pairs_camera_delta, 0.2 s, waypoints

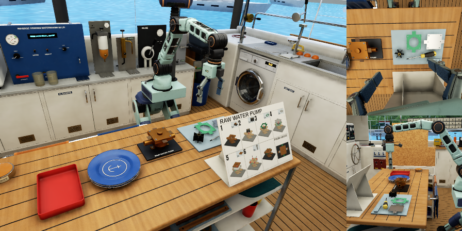R 182 -87 1131, -5 86 51, 74 -31 60, 138. Base. Camera 745, 5 -86 -50

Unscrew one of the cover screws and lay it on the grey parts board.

position x=-4 y=+6 z=-9 rotation rx=-0.5 ry=-0.2 rz=-0.6 | base forward=+0 left=+0 turn_left=+0.0
